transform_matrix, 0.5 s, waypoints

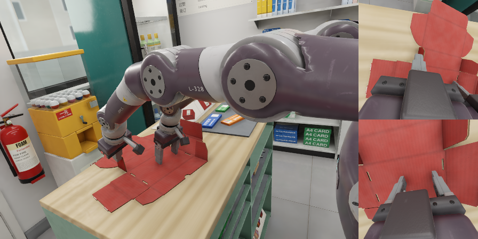R 668 -2 19, 32 -1 -95, -2 -100 0, 70. L 749 150 69, 53 -16 -83, 0 -98 19, 0. Base. Camera 117 446 432, 67 -65 -37, -73 -67 -14
right matrix: 0.949 -0.024 0.316 0.668 -0.023 -1.000 -0.008 -0.002 0.316 0.001 -0.949 0.019; gripper: 0.070
left matrix: 0.845 0.004 0.535 0.749 0.104 -0.982 -0.157 0.150 0.524 0.188 -0.830 0.069; gripper: 0.000
base: 0.000 0.000 0.000

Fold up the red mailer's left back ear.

right matrix: 0.951 -0.034 0.309 0.668 -0.034 -0.999 -0.006 -0.003 0.309 -0.005 -0.951 0.015
left matrix: 0.819 -0.004 0.573 0.750 0.155 -0.961 -0.228 0.112 0.552 0.276 -0.787 0.037
base: 0.000 0.000 0.001
